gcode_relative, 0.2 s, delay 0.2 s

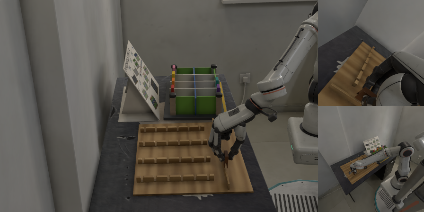R 465 421 93, 7 1 -100, 98 16 7, 9, tips 22 50 177, 34 81 178, 9 79 178, -14 57 91, -30 56 82. Base. Camera 462 1778 941, 16 -89 -43, -99 -16 -3

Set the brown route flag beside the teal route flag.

G91 G1 X0.0 Y0.2 Z0.8 A0.0 B0.0 C0.0 S0.0
M100 (ring) 0.1 0.6 -2.6
M100 (little) -0.3 0.7 -1.9
